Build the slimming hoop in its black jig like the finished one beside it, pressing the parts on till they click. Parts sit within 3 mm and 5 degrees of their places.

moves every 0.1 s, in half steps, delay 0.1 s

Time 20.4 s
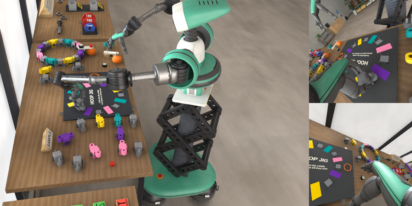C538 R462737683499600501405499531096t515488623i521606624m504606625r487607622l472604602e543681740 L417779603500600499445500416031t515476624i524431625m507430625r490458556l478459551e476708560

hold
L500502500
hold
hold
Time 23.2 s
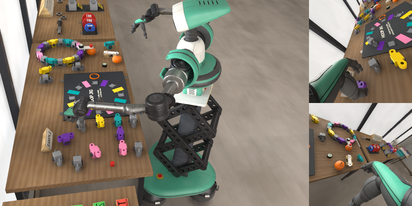C538 R495737747500600500420500560096t515488623i521606624m504606625r487607622l472604602e596700753 L428769541500600500570500429052t515486624i524420625m506420625r490459566l479461559e521704508

R523500546500506500500 L520502377500422500500e573520484
R510498519 L520500377500422500500
R500498504 L520500377501422498500
L521504380501422498500
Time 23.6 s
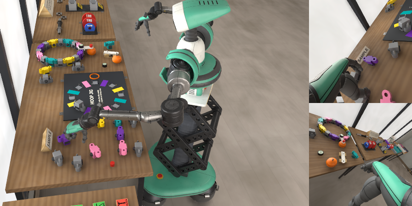C538 R500737755500600500422500563096t515488623i521606624m504606625r487607622l472604602e603703752 L432769515499600500598501479052t515486624i524420625m506420625r490459566l479461559e537708504

L517512397498434499500
L511522429498454499500e510500497
L505522461498474499500e501504498
hold
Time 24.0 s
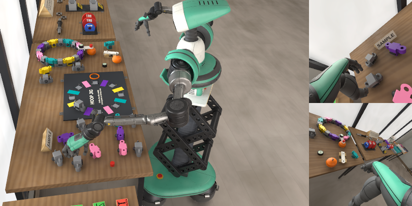C538 R499737755500600500423500563096t515488623i521606624m504606625r487607622l472604602e603703752 L436772496500600500598500520052t515486624i524420625m506420625r490459566l479461559e543707503

L501502498
hold
hold
hold
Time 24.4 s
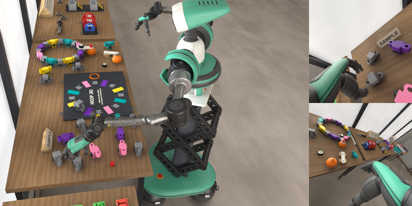C538 R499737755500600500422500563096t515488623i521606624m504606625r487607622l472604602e603703752 L436773495500600500597500522052t515486624i524420625m506420625r490459566l479461559e543707503

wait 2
L495522517
L494542532
L495550528501498498500
L497544512
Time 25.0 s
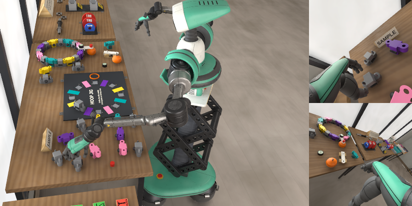C538 R499737755500600500422500563096t515488623i521606624m504606625r487607622l472604602e603703752 L435777499500600500598500522052t515486624i524420625m506420625r490459566l479461559e541707503

L499526504
hold
hold
Lt500497500i500503500m500503500
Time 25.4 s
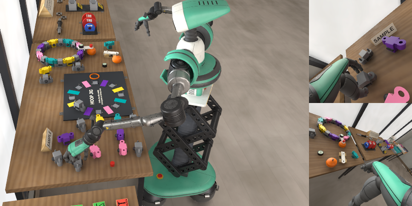C538 R499737755500600500422500563096t515488623i521606624m504606625r487607622l472604602e603703752 L435783500501600500597499523052t515486624i524420625m506420625r490459566l479461559e538707504

Lt500491500i500508500m500509500
Lt500488500i500512500m500512500
Lt500489500i500512500m500513500
Lt500490500i500512500m500513500
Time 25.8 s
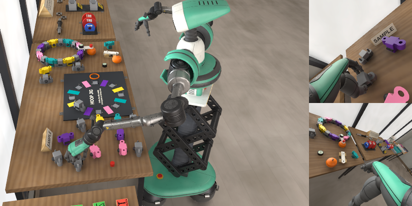C538 R499737755500600500422500563096t515488623i521606624m504606625r487607622l472604602e603703752 L435783500501600500597499523034t515478624i524429626m506429626r490459566l479461559e538707504

Lt501496499i499501499m500502499
Lt502485496i499503498m499503497r500500498l500500498
Lt503476493i498506497m499507495r500500497
Lt502477493i499510497m499510495r500500497l501500497
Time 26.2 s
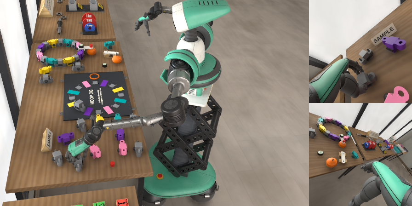C538 R499737755500600500422500563096t515488623i521606624m504606625r487607622l472604602e603703752 L435783500501600500597499523032t515477624i524430625m506430626r490459565l479460558e538707504

Lt502478494i498513497m500513496r500500497
Lm500513496r500500497l501500498
Lr500500497l500500498
L500500500r500500497l500500498
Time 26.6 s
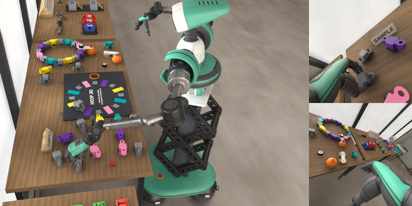C538 R499737755500600500422500563096t515488623i521606624m504606625r487607622l472604602e603703752 L435783500501600500597499523031t515476624i523431625m506431625r490460561l479460555e538707504

L500496500
L500476500t501477493i499512497r500499497l500499498
L501450503
L502422518e523504496
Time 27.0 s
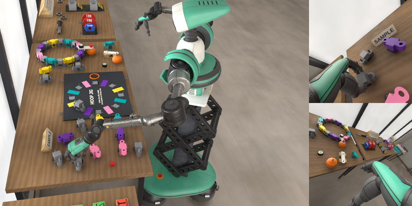C538 R499737755500600500422500563096t515488623i521606624m504606625r487607622l472604602e603703752 L435780500500600500597500523031t515476624i523431625m506431625r490459558l479460553e539707504

L503410542r499499499l500499499e520508499
L504430577500502500500
L503464607
L506488623r500498499
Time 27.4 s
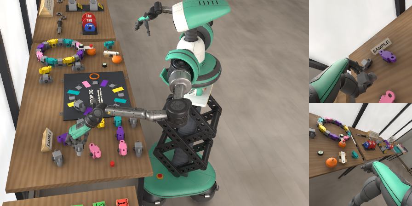C538 R499737755500600500422500563096t515488623i521606624m504606625r487607622l472604602e603703752 L435765512500600500597500522031t514476624i524431625m506431626r490458557l478459552e543707503

L507496625
L511500625502502501500e469498503
L516500624e464498505
L519500621e456496508
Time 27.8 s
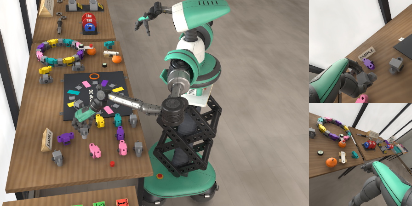C538 R499737755500600500422500563096t515488623i521606624m504606625r487607622l472604602e603703752 L437764538500600500598500522031t514476624i524431625m506431626r490457556l478459551e538706504

L521498622e446492511
L525500622
L527500622500502500500
L532500622
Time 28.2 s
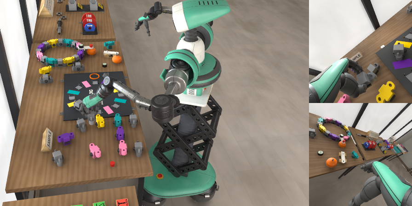C538 R499737755500600500422500563096t515488623i521606624m504606625r487607622l472604602e603703752 L443764567499600500598501521031t514476624i524431625m506431626r490457556l478459551e523704507

L534500621
L537500620503502499500e410484549
L538498618
L540498617500502500500
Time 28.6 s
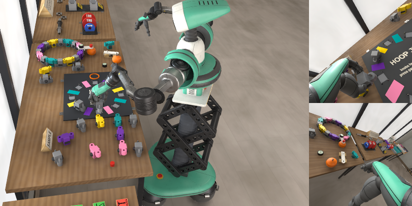C538 R499737755500600500422500563096t515488623i521606624m504606625r487607622l472604602e603703752 L450764590500600501598500520031t514476624i524431625m506431626r490457556l478459551e509702514

L546502617
L549500616500502500500e413488597
L550498614e422488607
L552498613e431494617
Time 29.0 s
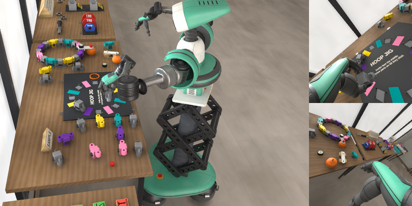C538 R499737755500600500422500563096t515488623i521606624m504606625r487607622l472604602e603703752 L461764617499600500598501519031t514476624i524431625m506431626r490457556l478459551e485699538

L555502612503502499500e444506620
L552522602e457516614
L544540586e472524605
L527552551500502500500
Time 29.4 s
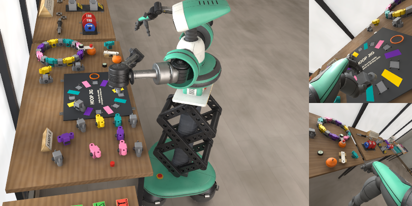C538 R499737755500600500422500563096t515488623i521606624m504606625r487607622l472604602e603703752 L471769639500600501598500519031t514476624i524431625m506431626r490457556l478459551e475702562

L512552520
L502534501
hold
hold
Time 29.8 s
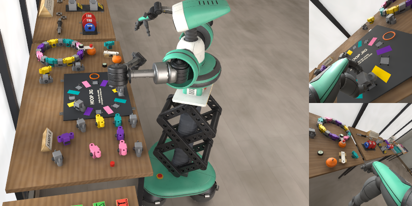C538 R499737755500600500422500563096t515488623i521606624m504606625r487607622l472604602e603703752 L473776641500600501598500518031t514476624i524431625m506431626r490457556l478459551e475706566

hold
hold
hold
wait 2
L506502500502498501500
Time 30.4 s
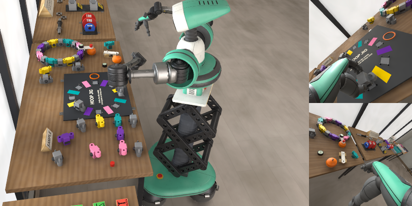C538 R499737755500600500422500563096t515488623i521606624m504606625r487607622l472604602e603703752 L473776641500600501598500518031t514476624i524431625m506431626r490457556l478459551e475706566

L510504502503496503500
L508508501
L503510499
L499512497
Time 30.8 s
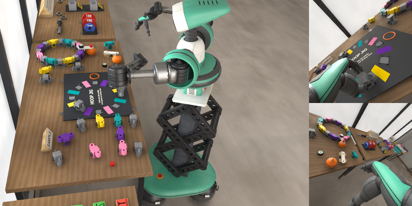C538 R499737755500600500422500563096t515488623i521606624m504606625r487607622l472604602e603703752 L474777641498600502598501519031t514476624i524431625m506431626r490457556l478459551e475707566

L500516500
L500516500
L500514500
hold
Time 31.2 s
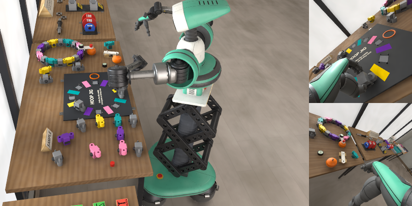C538 R499737755500600500422500563096t515488623i521606624m504606625r487607622l472604602e603703752 L474780641498600502598501520031t514476624i524431625m506431626r490457556l478459551e475709567

hold
hold
Lt501488498i500506499m500506498
Lt501500500i500501500m500501500
Lt500501500i500499500m500499500
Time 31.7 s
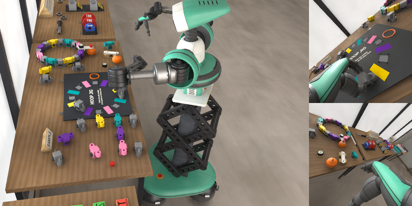C538 R499737755500600500422500563096t515488623i521606624m504606625r487607622l472604602e603703752 L474781641498600502598501519031t514476624i524431625m506431626r490457556l478459551e475709567

Lt500501500i499498500m500498500
Lt500501500i500498500m500498500
Lt500502500i500497500m500497500
Lt500505500i500495500m500495500r500502503l500501502
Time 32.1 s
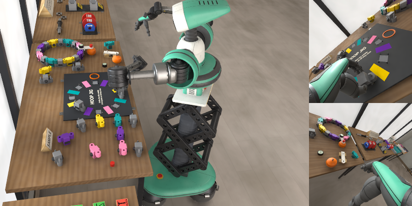C538 R499737755500600500422500563096t515488623i521606624m504606625r487607622l472604602e603703752 L474781641498600502598501519036t515479624i524428626m507428626r490457556l478459551e475709567

Lt500504500i500496500r500501503l501503503
Lt500502500r500502506l501502505
L500500500
L499486497l500500503
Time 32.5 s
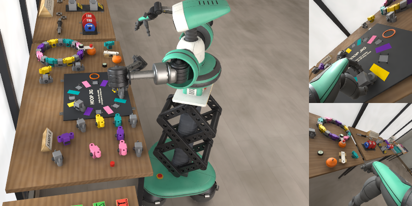C538 R499737755500600500422500563096t515488623i521606624m504606625r487607622l472604602e603703752 L474781641498600502598501519044t514483624i524424626m507424626r490458560l479461555e475709567

L497462490r500500502e500474489
L486444469500498500500t501504500i500496500m500496500r500500502l500500502
L472442433498494499500r500500502
L458458404498492499500r500500502l500500502
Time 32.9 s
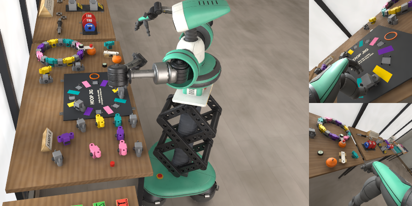C538 R499738755500600500422500563096t515488623i521606624m504606625r487607622l472604602e603703752 L472774638498600502598501520046t515484624i524423626m507422626r490459564l478461558e475705563

L451480389500492500500t500501500e546482378
L449496383500492500500r500501501e559488377
L450500381498492499500e570496388
L449500383498490499500e577502397
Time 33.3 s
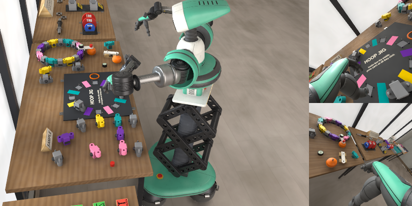C538 R499737755500600500422500563096t515488623i521606624m504606625r487607622l472604602e603703752 L463769616498600502597501525052t515487624i524420626m507419626r490459566l478461560e484701539

L449500383498490499500e581502407
L449498383500490500500
L450498381500492500500
L450498381498492499500
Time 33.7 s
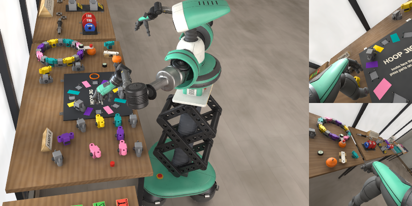C538 R499738755500600500422500563096t515488623i521606624m504606625r487607622l472604602e603704752 L452769592499600502595500532052t515487624i524420626m507419626r490460566l478461560e501702519

L450500381498490499500
L449500383500490500500
L449500383499492502500
L449498383497492501500
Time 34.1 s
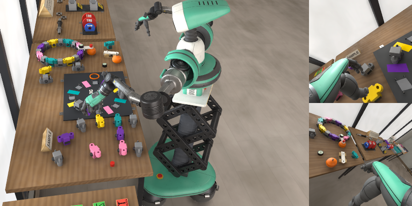C538 R499737755500600500422500563096t515488623i521606624m504606625r487607622l472604602e603704752 L441769567500600501593500538052t515487624i524420626m507419626r490460566l478461560e517704509

L451498384498490499500
L450498386500490500500
L450500386499492502500
L449500383499492502500
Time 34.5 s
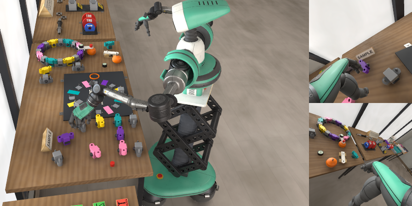C538 R499737755500600500422500563096t515488623i521606624m504606625r487607622l472604602e603704752 L429769539500600501590500544052t515487624i524420626m507419626r490460566l478461560e525704507

L449498383500492500500
L450498386500492500500
L451500390497490501500
L457508406497492501500
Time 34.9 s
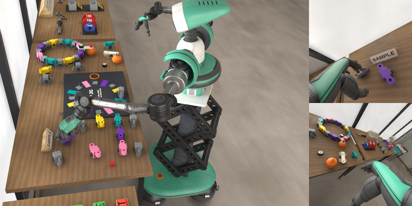C538 R499737755500600500422500563096t515488623i521606624m504606625r487607622l472604602e603704752 L420769517500600501587499548052t515487624i524420626m507419626r490460566l478461560e523704507

L470522434
L482524463499498502500
hold
hold
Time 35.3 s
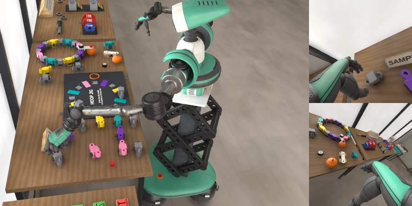C538 R499737755500600500422500563096t515488623i521606624m504606625r487607622l472604602e603704752 L413772502500600500586500552052t515487624i524420626m507419626r490460566l478461560e517704509

hold
hold
L500500500
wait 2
L492522516
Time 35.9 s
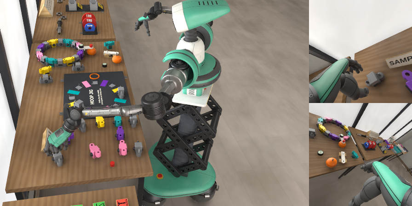C538 R499737755500600500422500563096t515488623i521606624m504606625r487607622l472604602e603704752 L413772502500600500585500552052t515487624i524420626m507419626r490460566l478461560e517704509

L482542529501500498500
L484552524
L493546512
L499526504
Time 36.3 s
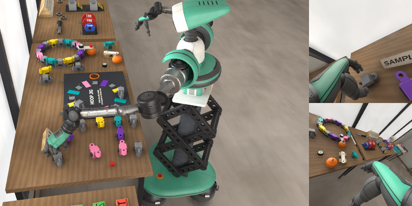C538 R499737755500600500422500563096t515488623i521606624m504606625r487607622l472604602e603704752 L410780506501600500585499552052t515487624i524420626m507419626r490460566l478461560e512705512

hold
hold
L500500500t500497500i500503500m500504500
L500500500t500491500i500509500m500509500
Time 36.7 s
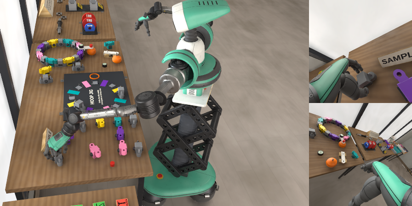C538 R499737755500600500422500563096t515488623i521606624m504606625r487607622l472604602e603704752 L410783506500600500585499552052t515487624i524420626m507419626r490460566l478461560e511706512

Lt500488500i500512500m500513500
Lt500489500i500513500m500513500
Lt500489500i500512500m500512499
Lt500493498i499503499m499503498l501500499
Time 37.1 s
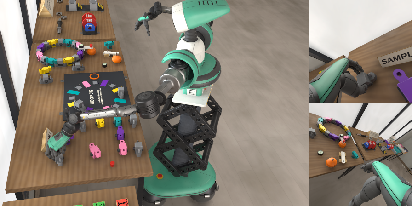C538 R499737755500600500422500563096t515488623i521606624m504606625r487607622l472604602e603704752 L410783506500600500585499552033t515479625i524432626m507432627r490460566l478461560e511706512

Lt501482495i498505497m499505496r500500497l501500497
Lt503474492i498508496m499509495
Lt503477493i499510497r500500497l501500497
Lt502477494i499513497m500513496r500500497l501499497
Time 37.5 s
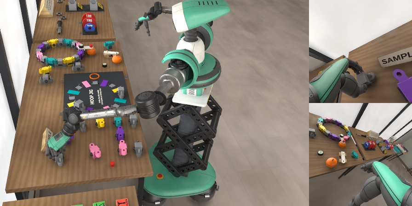C538 R499737755500600500422500563096t515488623i521606624m504606625r487607622l472604602e603704752 L410783506500600500585499552031t515477624i523431625m506431625r490460563l479461557e511706512

Li499514497
Lr500500497l500500498
Lt502477493i498513497r500499497l500500498
L500496500
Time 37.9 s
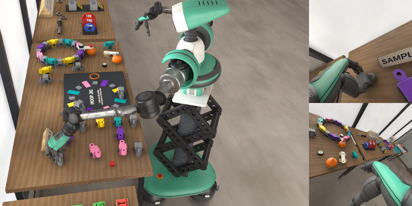C538 R499737755500600500422500563096t515488623i521606624m504606625r487607622l472604602e603704752 L410783506500600500585499552031t515477624i524432626m507432626r490460560l479460554e511706512

L500474500
L503448503500502500500r500499498l500499498
L511422521500512500500
L519410544500526500500
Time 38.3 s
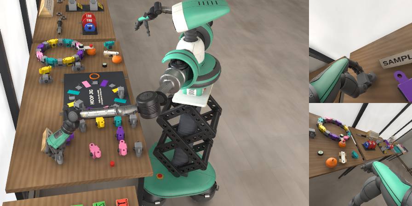C538 R499737755500600500422500563096t515488623i521606624m504606625r487607622l472604602e603704752 L410778507500600500586500552031t515477624i523432626m507432626r490459558l479460552e513705511

L530432576500546500500r499499499l500499499
L539466603500564500500
L545488616500572500500
L548498620501572498500
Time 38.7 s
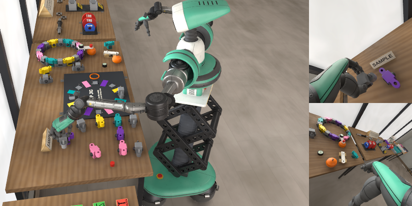C538 R499737755500600500422500563096t515488623i521606624m504606625r487607622l472604602e603704752 L416764521500600500597500523031t515477624i523432626m507432626r490458556l478459551e522703507

L547502622501574498500
L547500622503574499500
L547500622503574499500
L547502622503574499500
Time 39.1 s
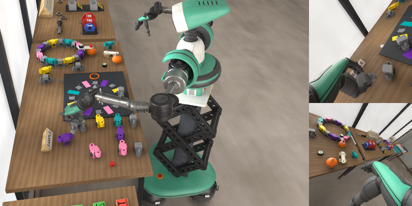C538 R499737755500600500422500563096t515488623i521606624m504606625r487607622l472604602e603704752 L426764546500600499596500471031t515477624i523432626m507432626r490458556l478458551e526703506

L544502623503574499500
L544500623503574499500
L547502622501574498500
L548504620501572498500
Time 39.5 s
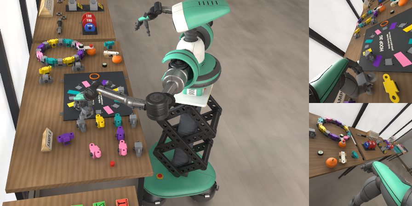C538 R499737755500600500422500563096t515488623i521606624m504606625r487607622l472604602e603704752 L435764572500600500567500426031t515477624i523432626m507432626r490458556l478458551e520703508

L543520614501568498500e431496533
L537538598501558498500e433496540
L520550559501536498500e454504529
L510556523
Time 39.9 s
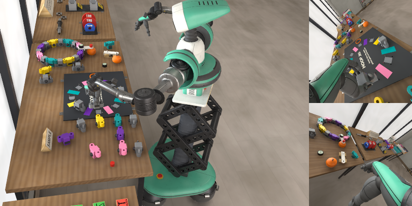C538 R499737755500600500422500563096t515488623i521606624m504606625r487607622l472604602e603704752 L444768595501600499525499403031t515477624i523432626m507432626r490458556l478458551e507703515

L503534503
L501512498502500501500
hold
hold
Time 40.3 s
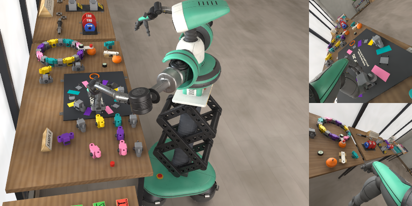C538 R499737755500600500422500563096t515488623i521606624m504606625r487607622l472604602e602704752 L446776598502600500519499402031t515477624i523432626m507432626r490458556l478458551e504705517

hold
hold
hold
L500502500
L499504502501498498500
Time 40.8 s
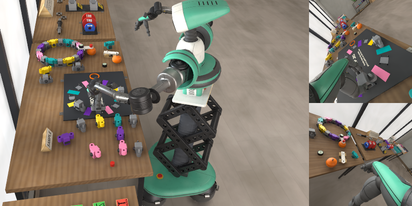C538 R499737755500600500422500563096t515488623i521606624m504606625r487607622l472604602e603704752 L446776598502600500519500402031t515477624i523432626m507432626r490458556l478458551e504705517

L499508502
L499510502
L500512500
L500514500
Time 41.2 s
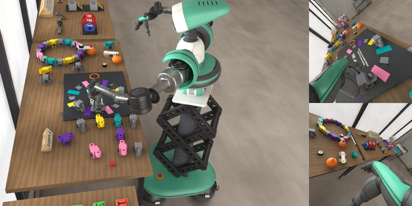C538 R499737755500600500422500563096t515488623i521606624m504606625r487607622l472604602e603704752 L445777598503600500519500402031t515477624i523432626m507432626r490458556l478458551e503705518

L500516500
L500514500
L500508500
hold
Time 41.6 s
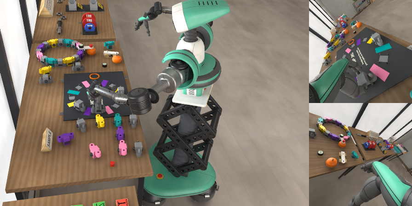C538 R499737755500600500422500563096t515488623i521606624m504606625r487607622l472604602e603704752 L445781598503600500520500402031t515477624i523432626m507432626r490458556l478458551e502706518

hold
Lt500488497i500506498m499506498
Lt501500500i500501500m500501500
Lt500501500i500499500m500499500
Lt500501500i500498500m500498500
Lt500501500i500497500m500497500
Lt500502500i500497500m500497500
